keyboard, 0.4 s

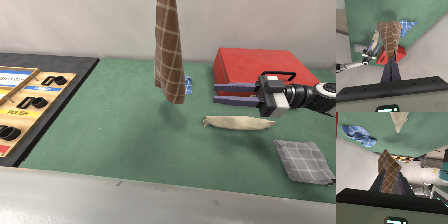R 165 282 278, -95 20 25, -26 0 -97, 44. L -22 12 323, 58 76 29, -47 2 88, 2. Base. Head 6 54. Camera 1268, 0 81 58, 100 0 0

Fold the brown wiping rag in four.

R> a6 f1 s1 e1 L> f1 s1 q14 j2 x2
